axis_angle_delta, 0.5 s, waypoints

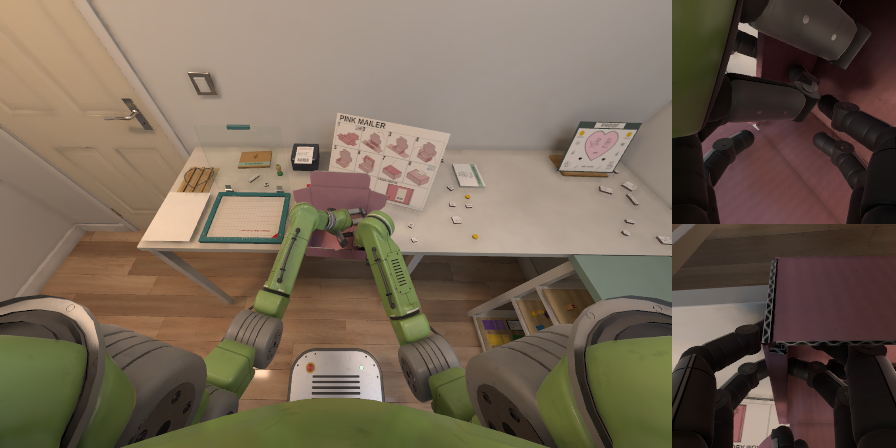R 513 -109 31, 40 -4 -92, 6 100 -1, 5, tips 19 -12 145, 18 9 141, -18 7 143, -18 -12 145. L 556 -79 70, 35 -67 -66, -10 67 -74, 54, tips 18 35 147, 18 -35 147, -18 -35 147, -18 35 147. Base. Head 0 56. Camera 104 0 735, 56 0 -83, 0 -100 0

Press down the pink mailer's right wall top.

right position: 0.0 0.0 -0.3; gripper: 0.0; thumb: 0.0 1.0 -0.5; index: 0.0 -1.2 -0.5; middle: 0.0 -2.0 -1.1; ring: -0.1 2.4 -1.3
left position: 0.1 0.5 -1.8; rotation: -0.02 0.21 -0.98 0.4; gripper: 5.4; thumb: 0.0 0.0 0.0; index: 0.0 0.0 0.0; middle: 0.0 0.0 0.0; ring: 0.0 0.0 0.0
